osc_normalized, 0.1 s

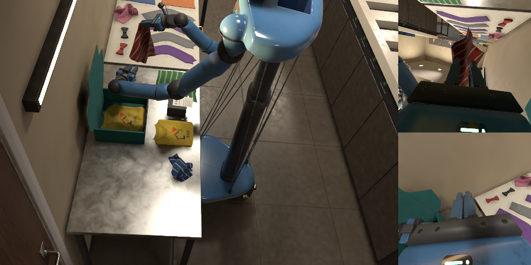R 576 -137 420, 91 -7 -40, -7 -100 0, 6. L 576 25 238, -7 -97 -24, 100 -7 0, 24. Base. Camera 52 1448 1653, 4 -62 -79, -96 -23 13

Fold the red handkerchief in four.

[0.000, 0.000, 0.000, 0.000, 0.000, 0.000, 0.93, 0.000, 0.000, 0.000, 0.000, 0.000, 0.000, 0.50, 0.000, 0.000, 0.000]
